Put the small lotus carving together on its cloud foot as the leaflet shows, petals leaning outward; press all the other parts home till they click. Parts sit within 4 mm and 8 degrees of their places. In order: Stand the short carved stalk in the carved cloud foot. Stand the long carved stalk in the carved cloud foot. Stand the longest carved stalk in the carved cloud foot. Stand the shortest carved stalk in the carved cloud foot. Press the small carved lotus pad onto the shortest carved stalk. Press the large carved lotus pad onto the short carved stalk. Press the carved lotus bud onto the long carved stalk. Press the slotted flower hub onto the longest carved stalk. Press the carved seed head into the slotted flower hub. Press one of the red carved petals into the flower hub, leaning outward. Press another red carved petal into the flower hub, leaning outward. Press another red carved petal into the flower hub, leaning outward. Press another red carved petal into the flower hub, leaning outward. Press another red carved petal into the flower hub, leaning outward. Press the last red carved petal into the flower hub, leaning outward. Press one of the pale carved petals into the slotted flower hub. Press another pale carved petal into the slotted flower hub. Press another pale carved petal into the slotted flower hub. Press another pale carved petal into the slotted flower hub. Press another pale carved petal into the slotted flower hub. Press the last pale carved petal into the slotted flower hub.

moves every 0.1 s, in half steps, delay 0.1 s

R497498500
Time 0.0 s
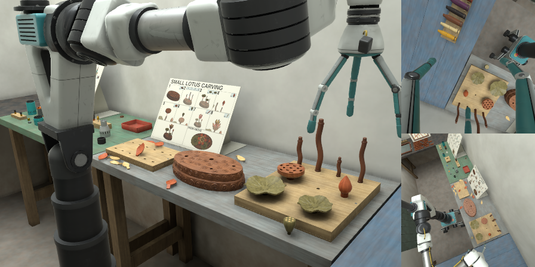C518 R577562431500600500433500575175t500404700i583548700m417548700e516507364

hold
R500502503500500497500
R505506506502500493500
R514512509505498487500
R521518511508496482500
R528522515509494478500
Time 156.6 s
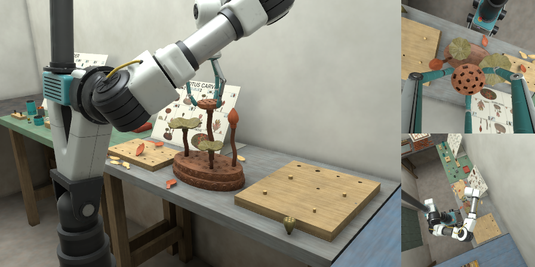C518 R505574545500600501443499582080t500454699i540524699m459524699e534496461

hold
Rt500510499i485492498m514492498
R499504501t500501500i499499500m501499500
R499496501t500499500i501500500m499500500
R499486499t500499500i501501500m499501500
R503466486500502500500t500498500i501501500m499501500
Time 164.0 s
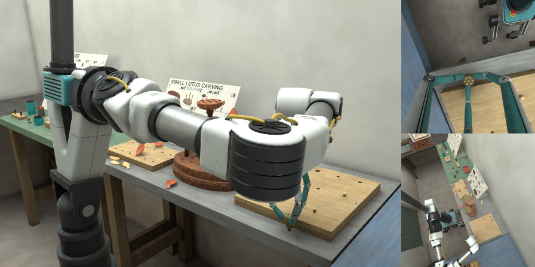C518 R550627448500600500496500600024t500483698i516510699m483510699e517553366

R499476501
R497480500
R496484501
hold
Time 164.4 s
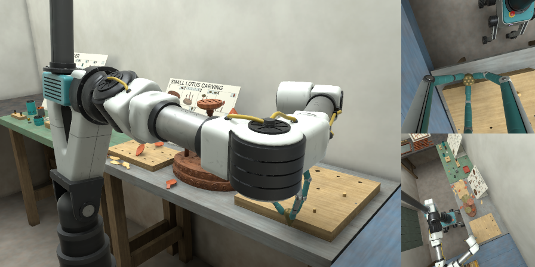C518 R551624448501600500496500600024t500483698i516510699m483510699e517553366

hold
hold
hold
R494488508500498500500
R488476522500496500500
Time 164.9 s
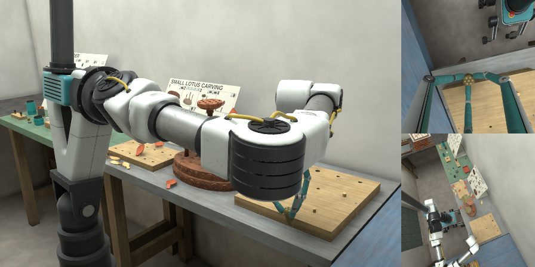C518 R550623448500600500496500600024t500483698i516510699m483510699e517552366

R477454546499492501500
R465436571499488501500
R454420594499486501500
R446412610497482500500t500523492m534482484
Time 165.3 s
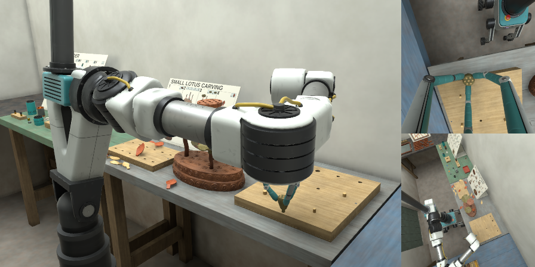C518 R547616456500600499491501600024t500483698i516510699m483510699e522548370

R442408617499482499500
R440408621500480500500e564412607
R439406619499480501500e555406610
R439406619499480501500
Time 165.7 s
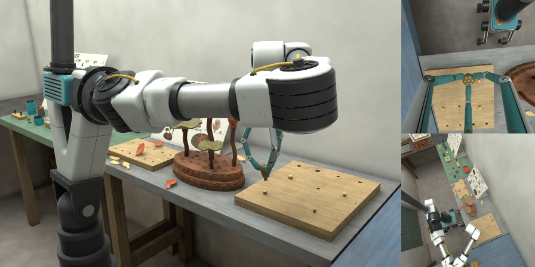C518 R538602475501600498480502598024t500483698i516510699m483510699e534535386

R439406619499482501500t500522492i469481485m533482484
R440406621499482501500
R440406621501482501500
R439406619501480501500t500523492i467481485m533481484e504420622
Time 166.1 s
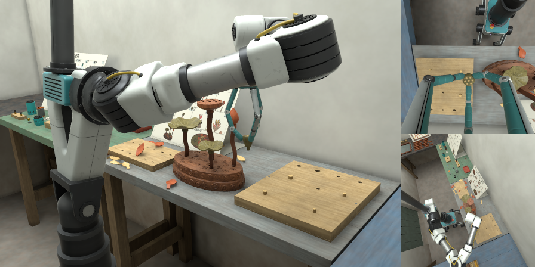C518 R529586495500600497470503595024t500483698i516509699m484511699e542519407

R439406619501480501500
R439406619499480501500
R440408621499480501500
R439412622499480501500
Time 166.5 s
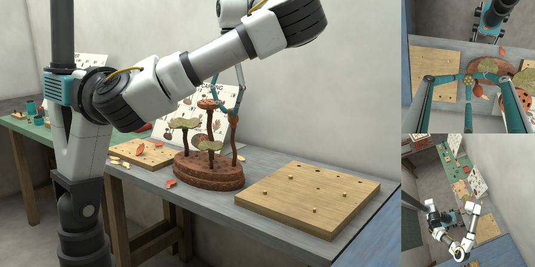C518 R519569517500600496458504591023t500483698i516509699m484511699e541503434

R437420623500480500500
R436430622500480500500
R442454611500482500500
R451480591500486500500
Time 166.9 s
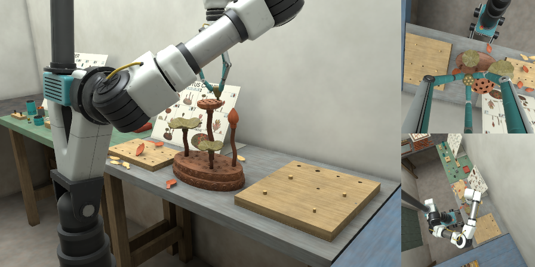C518 R510558534500600495450504586023t500483698i516509699m484511699e537497451

R466506561500490500500
R480518535t500522492i468482485m532481484
R491520514
R496516504503498500500
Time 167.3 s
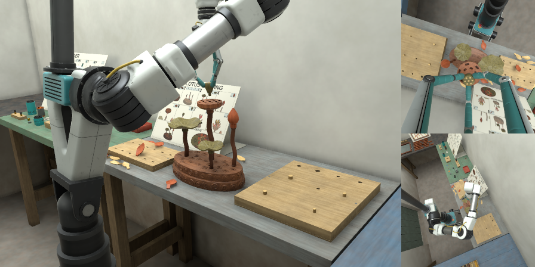C518 R505559544500600494445505583023t500483698i516509699m484511699e533495464

Ri467482484m533480483
hold
R497500500
hold
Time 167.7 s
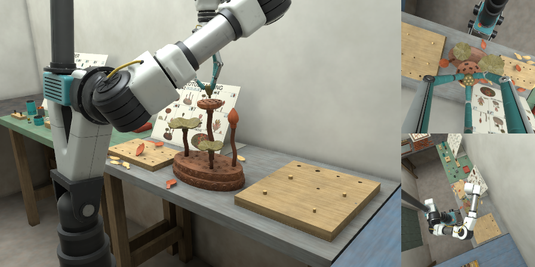C518 R505561545500600496444503583023t500483698i516510699m483510699e533496464

hold
Rt500523492i467481484m534480483
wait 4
R496500501499500499500
R496506501496502498500
R496510501
R497512503
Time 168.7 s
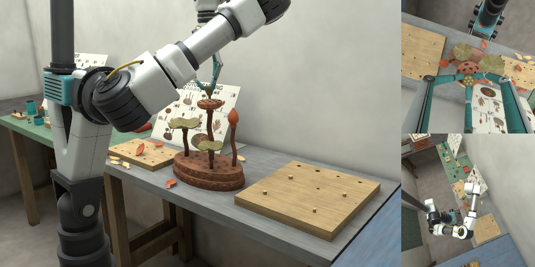C518 R505561545500600494445505583023t500483698i516510699m484510699e533496464

R497510503
R497510500
R497512500
R497514500e501502499
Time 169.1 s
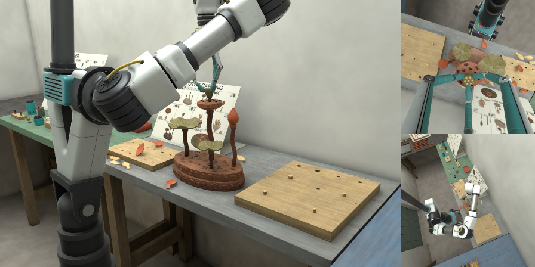C518 R505563545500600494445505583023t500483698i516510699m484510699e533497465

R497514500
R497516500
R497520500
R499500501t500524492i466481484m535480482
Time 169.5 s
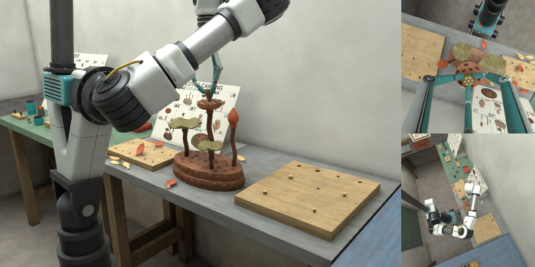C518 R505564545500600494445505583023t500483698i516509699m483510699e533497465

Rt500527489i466480483m534480483
hold
hold
hold
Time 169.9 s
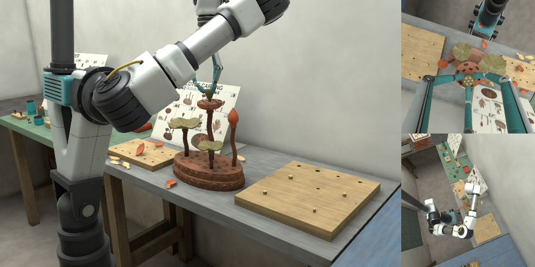C518 R505564545500600494445505583023t500483698i516509699m483510699e533497465

hold
R496500498t500528489i464479482m536479482
R496494498t500530488i461477480m539477480
R496486498i461477479
R496482498
R496484498i462477480m538477480
